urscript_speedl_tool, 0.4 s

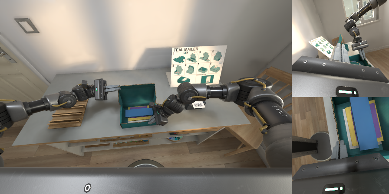R 27 605 273, -54 84 -6, -12 0 99, 3. L -147 420 383, 99 -15 3, 10 48 -87, 2. Base. Head 0 53. Camera 664, 0 79 61, 100 0 0

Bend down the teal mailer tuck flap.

speedl(in_tool([0.000, 0.000, 0.000, 0.00, 0.00, 0.00]), a=5) # right
rq_move(255) # right
speedl(in_tool([0.000, 0.028, 0.000, -0.12, 0.01, 0.69]), a=5) # left
rq_move(255) # left
set_base([0.000, 0.000, 0.000])
set_head([0.00, 0.00])
